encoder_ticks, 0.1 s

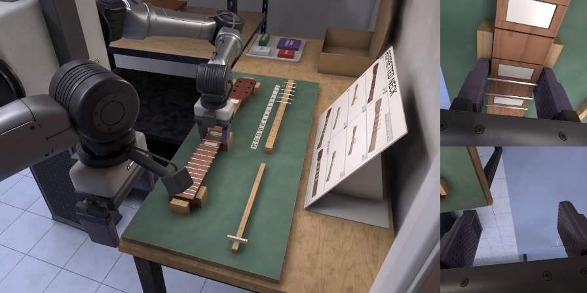R joints 117 68 -101 129 -74 94 -119, 380 -300 274, 0 0 -100, 0 -100 0, 94. L joints 69 46 -86 132 72 -91 -7, 364 161 68, 0 0 -100, 100 -2 0, 54. Torso joints 334. Base. Camera 606 -572 638, -23 75 -62, 96 29 -1
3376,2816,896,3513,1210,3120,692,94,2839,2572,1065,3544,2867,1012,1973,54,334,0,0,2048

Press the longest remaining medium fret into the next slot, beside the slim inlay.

3377,2816,896,3512,1210,3120,692,94,2842,2573,1068,3546,2872,1008,1973,43,334,0,0,2048
